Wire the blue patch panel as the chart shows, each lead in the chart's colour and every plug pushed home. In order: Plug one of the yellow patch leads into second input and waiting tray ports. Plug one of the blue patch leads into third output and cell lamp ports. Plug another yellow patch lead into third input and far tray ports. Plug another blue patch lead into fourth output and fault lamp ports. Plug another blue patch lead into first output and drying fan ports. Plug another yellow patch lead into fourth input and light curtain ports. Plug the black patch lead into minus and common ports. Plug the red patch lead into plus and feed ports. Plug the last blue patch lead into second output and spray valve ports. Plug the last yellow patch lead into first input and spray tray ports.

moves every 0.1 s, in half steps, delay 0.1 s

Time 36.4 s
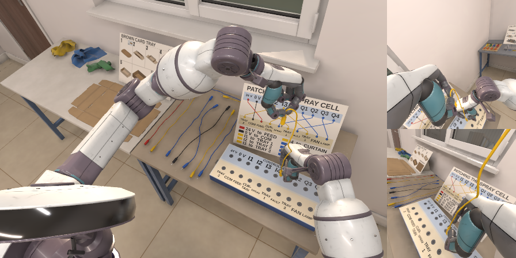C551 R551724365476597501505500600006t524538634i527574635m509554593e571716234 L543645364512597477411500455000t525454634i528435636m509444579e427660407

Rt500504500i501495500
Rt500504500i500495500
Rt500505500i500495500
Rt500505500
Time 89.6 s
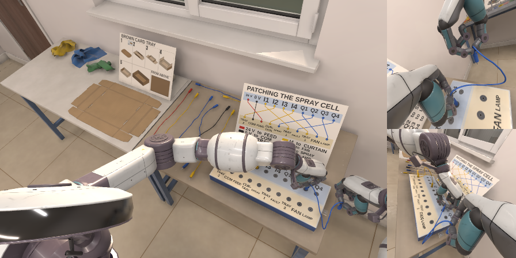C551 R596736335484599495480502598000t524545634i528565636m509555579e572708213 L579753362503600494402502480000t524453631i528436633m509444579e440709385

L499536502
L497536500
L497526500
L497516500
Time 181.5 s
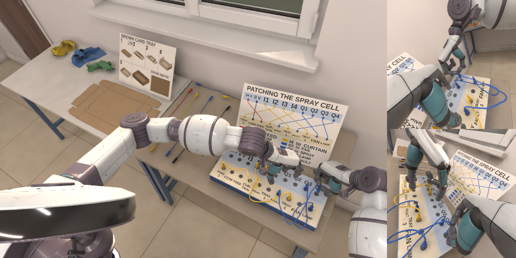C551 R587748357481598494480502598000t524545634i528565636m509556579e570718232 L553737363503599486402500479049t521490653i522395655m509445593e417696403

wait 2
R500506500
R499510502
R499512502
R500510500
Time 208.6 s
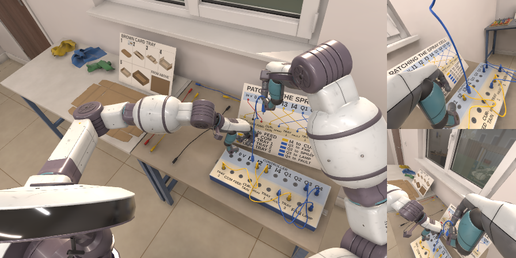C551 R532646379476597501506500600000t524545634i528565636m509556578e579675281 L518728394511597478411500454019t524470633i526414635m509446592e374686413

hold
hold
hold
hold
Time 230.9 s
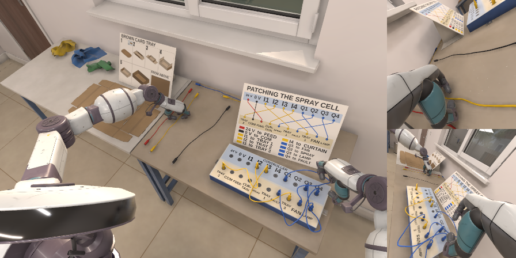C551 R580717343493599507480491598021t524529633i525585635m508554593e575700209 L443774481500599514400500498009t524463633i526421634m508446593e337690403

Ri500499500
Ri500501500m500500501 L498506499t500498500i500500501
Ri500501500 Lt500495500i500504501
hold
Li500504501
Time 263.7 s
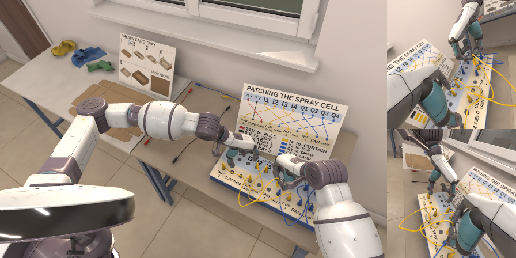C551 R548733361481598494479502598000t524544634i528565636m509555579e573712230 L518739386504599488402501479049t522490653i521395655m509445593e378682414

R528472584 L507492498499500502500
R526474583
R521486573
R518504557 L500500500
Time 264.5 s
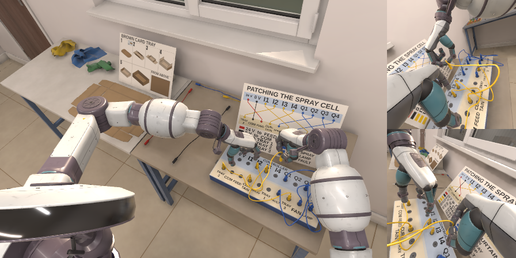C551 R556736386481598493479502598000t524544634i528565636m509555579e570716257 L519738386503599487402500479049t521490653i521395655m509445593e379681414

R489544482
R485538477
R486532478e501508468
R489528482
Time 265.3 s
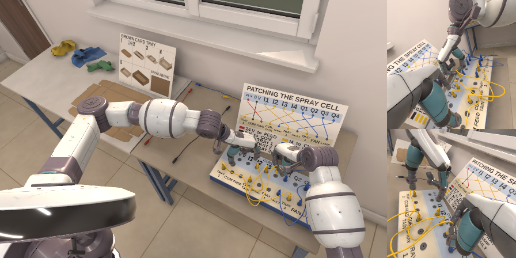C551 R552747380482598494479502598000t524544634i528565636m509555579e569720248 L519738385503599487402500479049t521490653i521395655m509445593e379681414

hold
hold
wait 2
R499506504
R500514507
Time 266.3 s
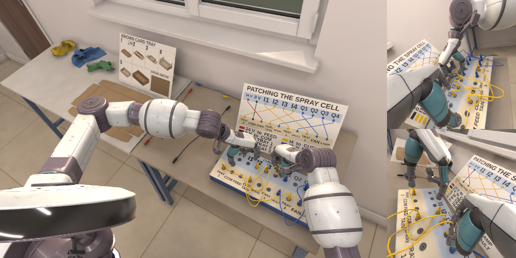C551 R552751381482598494479502598000t524544634i528565636m509555579e568721249 L519738386503599487402500479049t521490653i521395655m509445593e379681414

R500514497506500502500
R502514494508500503500
R502514494506500502500
hold
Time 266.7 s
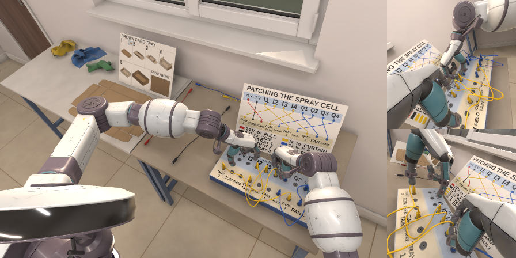C551 R552753380480598498479498598000t524544634i528565636m509555579e567722246 L519738385503599487402500479049t521490653i521395655m509445593e379681414

R500506500
hold
hold
hold
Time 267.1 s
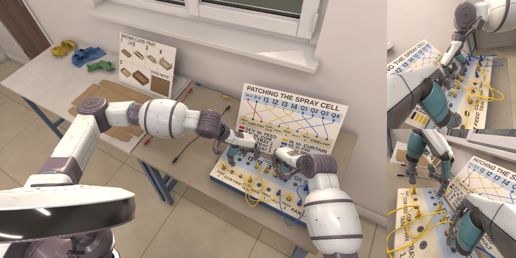C551 R552754380480598499479497598000t524544634i528565636m509555579e567723245 L519738385503599487402500479049t521490653i521395655m509445593e379681414

R498508499501502491500
R498514499505502484500
R497520498504500481500
R497526498502500484500
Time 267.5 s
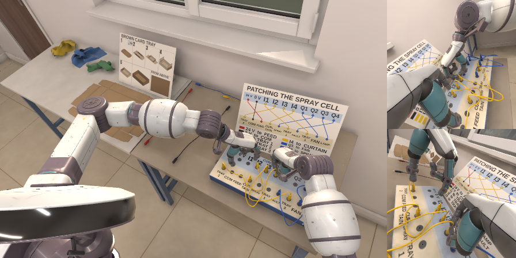C551 R552754380490599502480496598000t524544633i528565636m509555579e567723244 L519737385503599487402500479049t521490653i521395655m509445593e379681414

R498532499500500490500
R501534498
R503528500
R503526500
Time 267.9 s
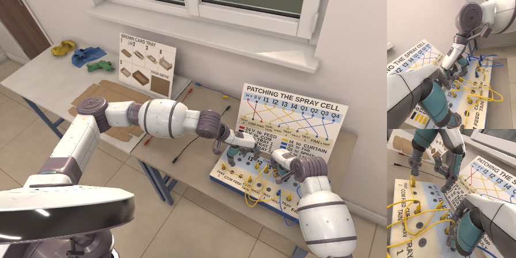C551 R552756380494600502479497598000t524544633i528566635m509555579e566723243 L519737385503599487402500479049t521490653i521395655m509445593e379681414

R501516498
R500510497
R500508497
hold
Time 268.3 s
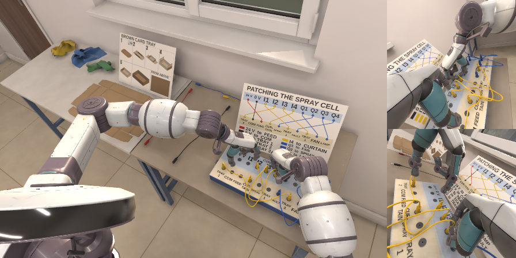C551 R552756380494600502479497598000t524544633i528566636m509555579e567723243 L519738385503599487402500479049t521490653i521395655m509445593e379681414

hold
hold
hold
Rt501503501i500497500m500500501 L502488501t501497497i500502498
R500508500t501492510i497512511m500499506 L503472502t501493490i500506492e502480504
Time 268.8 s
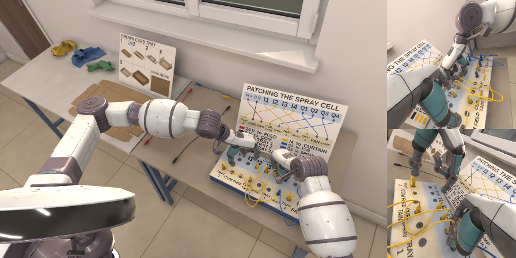C551 R552756380494600502479497598000t523544633i528566636m509555579e567723243 L519737385503599487402500479048t521489653i521395655m509445593e379681414

R501506498t499475518i495529517m500501509 L504450505t502489483i501508487e502468507
R501508498t498469517i494536516m500502509 L504436508t502491484i503508484e502464507
R500510500t500471511m500500507 L501424513t502492490i503508488e500458507
R502492501t500488503i498512502m500499505 L494420515502502501500t501492496i502509494e492456507
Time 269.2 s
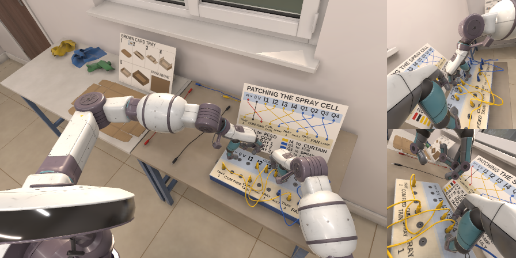C551 R552756380494600501479498598030t523524650i523593653m509556588e566723243 L519728386503599487402500479032t524478637i523405641m509445593e380675415

R503484500t499495501 L478436526504506501500t500490499i501509499e479464505
R504474501 L463460537506508499500i501505500e459476502
R513466502 L445492552507510500500i501505500e441486499
R522454504 L432512562509512501500t500501500i500504500
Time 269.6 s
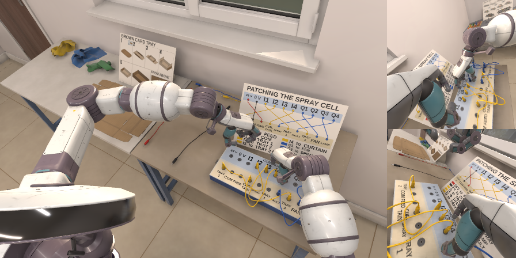C551 R553752380494600502479497598049t522511653i521605655m509555593e568721244 L514714393503599490401501484015t524467633i526416635m509445593e371667416

R529438501 L427522566509512501500t500501500
R528426496 L424526566509512501500t500499500i500502500
R528412488 L423526565512514501500t500501500e426498486
R525406483 L423526565512514501500t500498499i500503499m500500498
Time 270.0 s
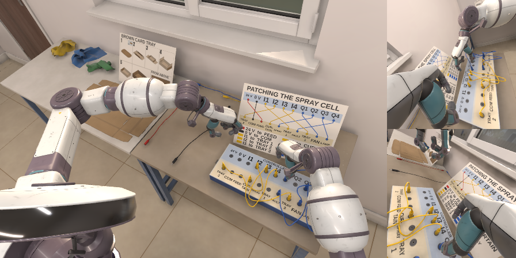C551 R558741380494600502479497598049t521511653i521605655m509555593e571717245 L500718406502600496400502492013t524466634i526420635m509445593e359668415

R523410482 L423526565512514501500t500499500i500501500m500500501
R517424483 L423530565510514503500t500499500m500500501
R513444489 L424526566510514503500t500498499i500502499m500500499e440498481
R508466493 L427526566509512501500t500498500i500499500m499500500e443496480
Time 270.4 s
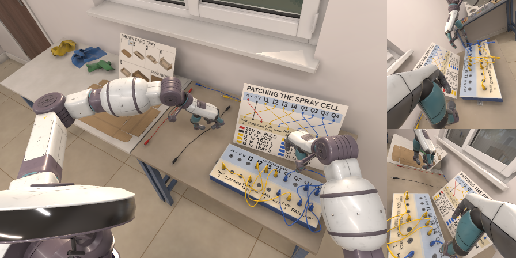C551 R563722376494600502480497598049t521511653i521605655m509555593e575709245 L483724420502600505400501503011t524465633i526421635m509446593e344669411

R504486498 L437528566509510501500m500500501e457502484
L454534563509510501500m500500501e475508490
R502500501 L481536560507508500500
L505542558504504501500
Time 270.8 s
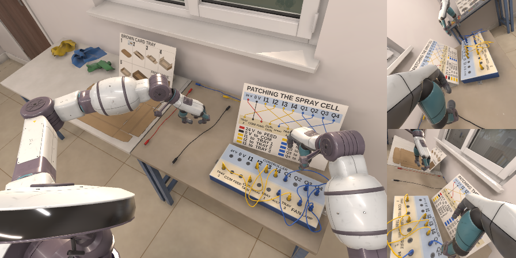C551 R564717375494600501479497598049t521511653i521605655m509555593e576707246 L470731437502599513401501512010t524463633i526420635m508446593e334670407

L529546556502502501500
L544548555
L551550552e569524518
L549550551e570522516
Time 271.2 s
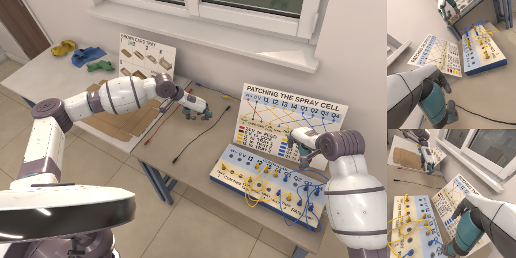C551 R564717375494600501480497598049t521511653i521605655m509555593e576707246 L476741449502599513401500514010t524463633i526420635m508446593e346675410

L549548551e568524512
L549550551e567524509
L545544547e564524507
R500500500 L538536540
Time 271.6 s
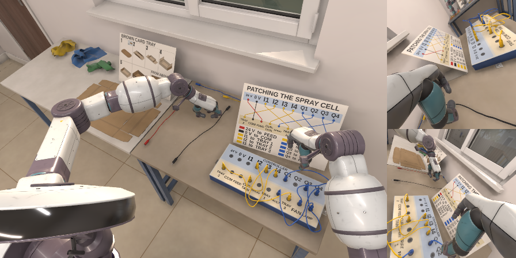C551 R564717375494600501479498598049t521511653i521605655m509555593e576707246 L486750458502599513401500514010t524463633i526420635m508446593e358679412

L527526527
L517516517
L507506508
hold
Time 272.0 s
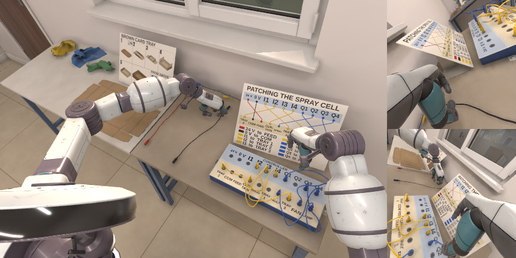C551 R564717375494600501479497598049t521511653i521605655m509555593e576707246 L492756465502599513401500514010t524463633i526420635m508446593e368684413

L500500500
hold
hold
hold
Rt500503497i500497496 L500512500
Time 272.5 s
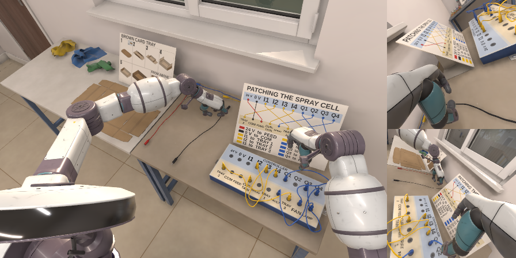C551 R564717375494600501479497598049t521511653i521605655m509555593e576707246 L492756465502599514401500514010t524463633i526420635m508446593e368684413

Rt501508490i501493490 L502526501
Rt502511483i502491486 L502544501
Rt502509483i503492485 L502554501
Rt501507490i502492491 L502556501e512522494
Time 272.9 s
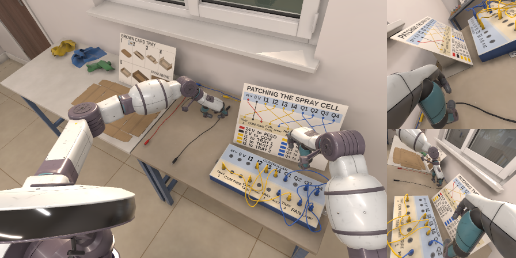C551 R564717375494600501479497598033t523522640i523595642m509555593e576707246 L492763466502599514401500514010t524463633i526420635m508446593e370688412

Rt500508496i501497496 L499548502e511516495
Rt500503499i500497499 L500534500
Ri500496500 L500526500
L500518500
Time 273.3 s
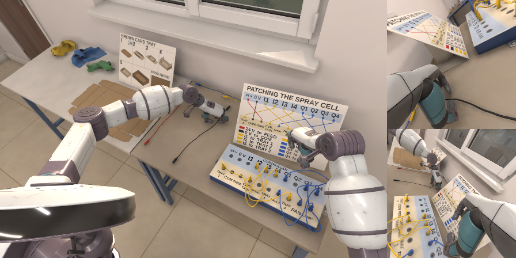C551 R564717375494600501480497598023t524529633i525590635m509555593e576707246 L492772466502599514401500513010t524463633i526420635m508446593e371691411

Rt500502500i500498500 L500510500
Ri500498499
Rt500501500i500500499
Ri500499500
Rt500501500i500501500
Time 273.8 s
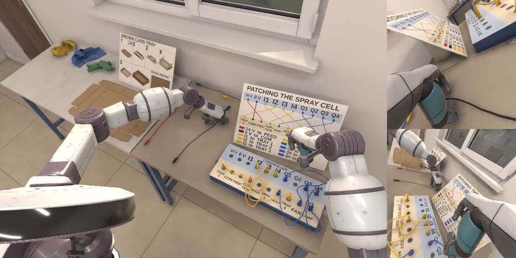C551 R564717375494600501479497598020t524530633i525586635m509555593e576707246 L493774466503599514401501513009t524463633i526421634m508446593e372692411

Lt500498500i500500501
Lt500495500i500504501
hold
L497506500i501504501
Lt500497500i501504501
Li501504501
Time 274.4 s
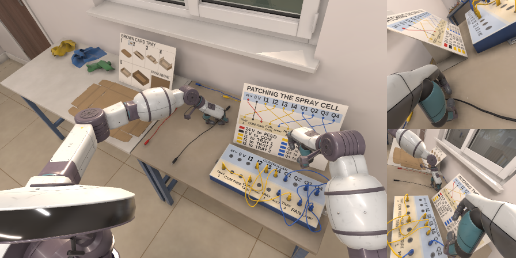C551 R564717375494600501480497598020t524530633i525586635m509555593e576707246 L493774466503599514401501513003t524459633i527425635m508446593e372692411

Lt500497500i500504501
Lt500497500i500504501
Lt500496500i500504501
Lt500496500i500504501
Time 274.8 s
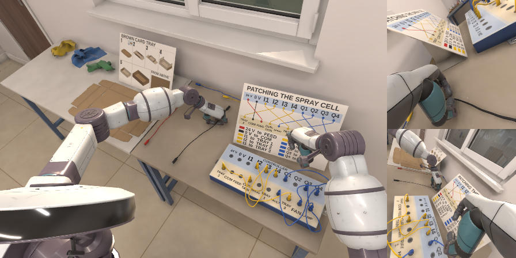C551 R564717375494600501479497598020t524530633i525586635m509555593e576707246 L493774466503599514401501513000t524456634i527430635m508446593e372692411

Lt500496500i500504501
Lt500496499i501504500
Lt500495500i501504500
L497502500i501504499
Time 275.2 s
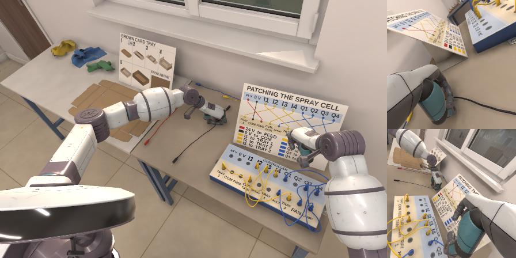C551 R564717375494600501479497598020t524530633i525586635m509555593e576707246 L493774466503599514401501513000t525451634i528434635m508446593e372692411

L497496500t500499499i500501500
L494484498t500496497i500504498m500500498
L492466494t500495496i500505497m500501496
L489448487t500495497
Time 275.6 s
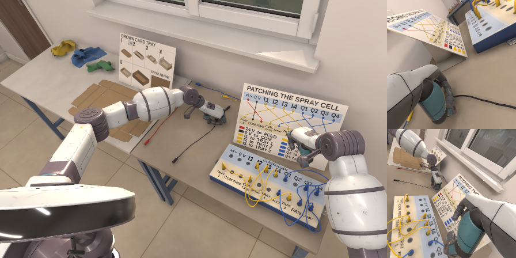C551 R564717375494600501479497598020t524530633i525586635m509555593e576707246 L492772466502599514401500513000t524451634i528435636m508446592e371691411

R498500499 L484436481t500496498i500503499m500500496e467466508
R493502500500502500500 L478424476m500500496e455456507
R484504501500504503500 L474414474e452454505
R474508501499504504500 L471408469m500499497e449454502
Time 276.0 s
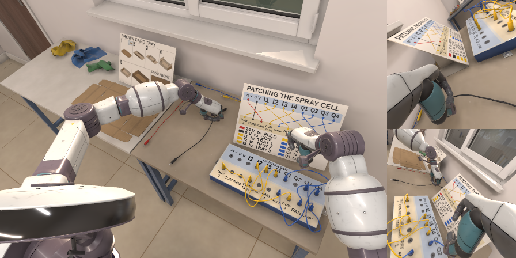C551 R563717375494600502480497598020t524530633i525586635m509555593e576707246 L489759462502599514401500513000t524451634i528435636m509446587e363684412

R464512501498506506500 L468404466i501504498e450456501
R449516502497510508500 L468402466t501495497m500499498e450456498
R438518504499514509500 L468402466m500500497e454454496
R428522504497516510500 L468402466t501494497i501505497m500500497e455454494
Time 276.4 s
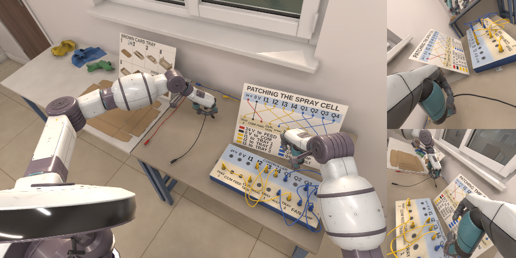C551 R554720376489599501487498599020t524530633i525586635m509555593e574711246 L481736454502599515401500513000t524451634i528435636m509445584e349672412

R422524505497516510500 L469398468m500500497
R423526503497516510500 L471400469t500494497m500499497
R430520504497514510500 L472398470
R443518503497512510500 L472398470e470456493
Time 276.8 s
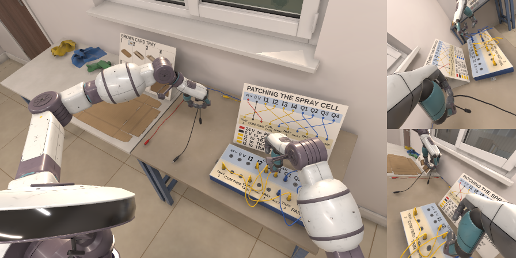C551 R539724377482598501497498600020t524530633i525586635m509555593e571716247 L475717448503599515401501514000t524451634i528435636m509445580e342665410

R453514503498508506500 L475398470
R469510502499506504500 L481402469497498500500
R480506500499504504500 L490408463494498501500
R490504500 L503420458493496500500
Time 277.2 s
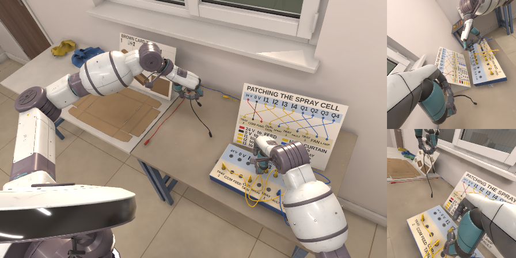C551 R529727378477597501505500600020t524530633i525586635m509555593e568720249 L470696441503599514401501513000t524451634i528435636m509444579e336657409

L518430451492492501500e514466505
L531440444489490502500
L543448437486488499500
L557460432484484498500
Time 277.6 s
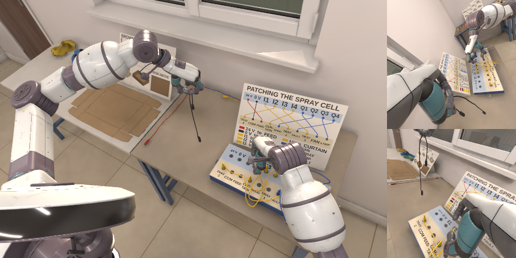C551 R527728378475597501505500600020t524530633i525586635m509555593e568721249 L473680430502600509400501508000t524451634i528435636m509444579e338651410

L565466428484482498500e551476515
L570468425484484498500e555476516
Re504496498 L570468425482484497500e558478515
L570470425481482499500e559482514
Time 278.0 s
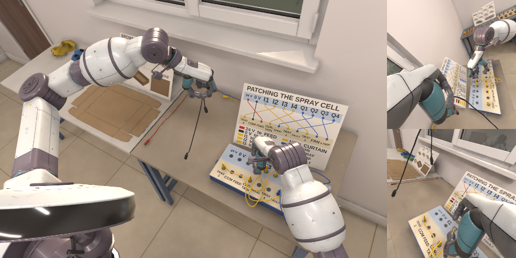C551 R527728378475597501505500600020t524530633i525586635m509555593e568721249 L486672414502600497400502495000t524451634i528435636m509444579e348646413

L567468428482482497500e562476510
L561474430484484498500e556480508
L555474438487486498500e552482506
L545480449488488499500e544486505
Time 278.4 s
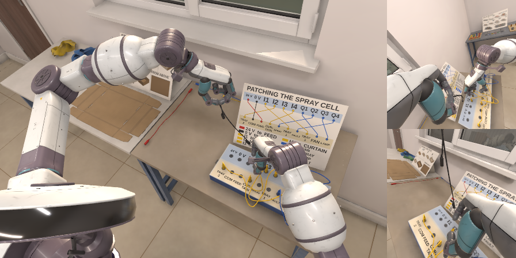C551 R527728378475597501505500600020t524530633i525586635m509555593e568720249 L502665396504598483402501481000t524451634i528435636m509444579e365641415

L537482460490492497500e535490503
L526490472494494498500e523494502
L515492483496496499500t500496497i500503498e514494501
L507496490t500496498m500501503
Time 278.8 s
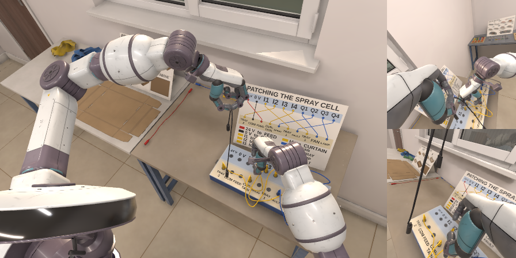C551 R527728377475597501505500600020t524530633i525586635m509555593e568721249 L508662388506597478403500475000t524451634i528435636m509444579e370639416

Lm500501504
Lm500501504
Lm500500503
Lm500500502
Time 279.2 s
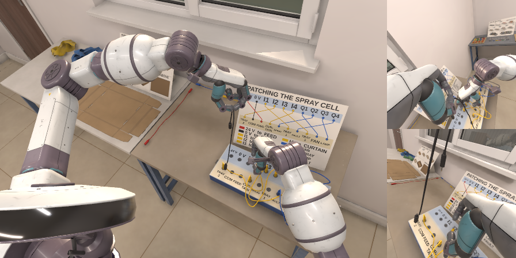C551 R527728378475597501505500600020t524530633i525586635m509555593e568720249 L509662387506597477403500475000t524451634i528435636m509445583e371638416

hold
hold
Lm500500501
hold
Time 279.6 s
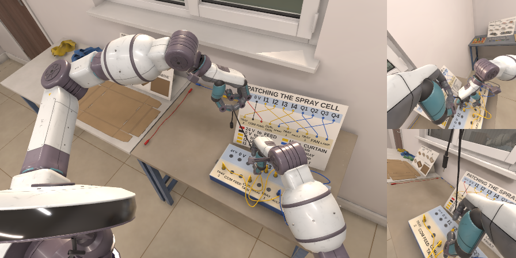C551 R527728378475597501505500600020t524530633i525586635m509555593e568720249 L509662387506597477403500475000t524451634i528435636m509445584e371638416

hold
hold
hold
hold
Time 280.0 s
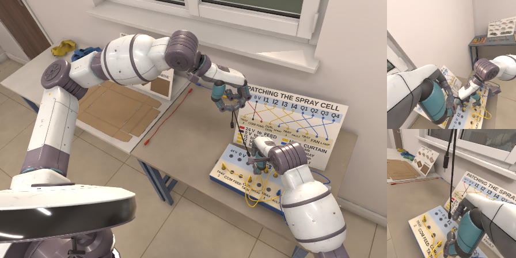C551 R527728378475597501505500600020t524530633i525586635m509555593e568720249 L509662387506597477403500475000t524451634i528435636m509445585e371638416

hold
hold
hold
hold
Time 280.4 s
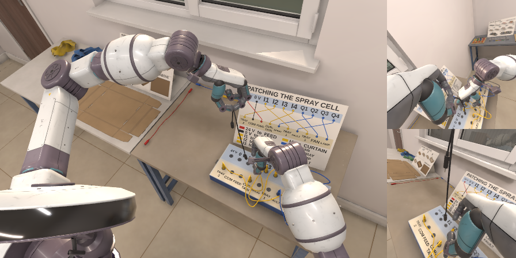C551 R527728378475597501505500600020t524530633i525586635m509555593e568720249 L509662387506597477403500475000t524451634i528435636m509445585e371638416

hold
hold
hold
hold
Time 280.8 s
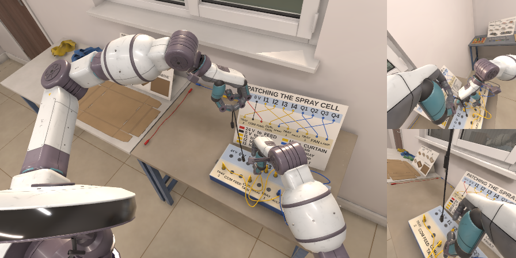C551 R527728378475597501505500600020t524530633i525586635m509555593e568720249 L509662387506597477403500475000t524451634i528435636m509445585e371638416

hold
hold
hold
hold
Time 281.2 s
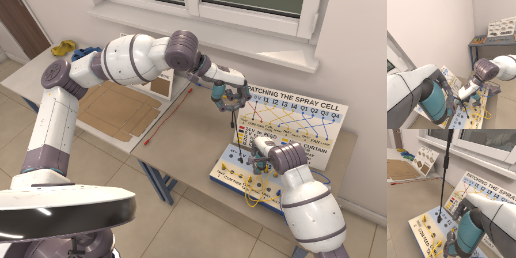C551 R527728378475597501505500600020t524530633i525586635m509555593e568720249 L509662387506597477403500475000t524451634i528435636m509445585e371638416

hold
hold
hold
hold
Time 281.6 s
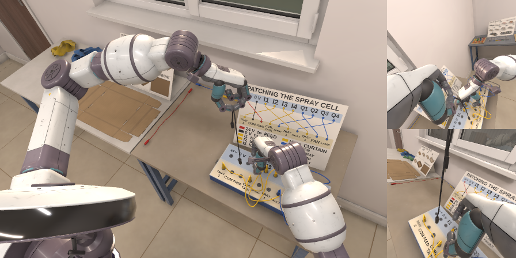C551 R527728378475597501505500600020t524530633i525586635m509555593e568720249 L509662387506597477403500475000t524451634i528435636m509445585e371638416

hold
hold
hold
hold
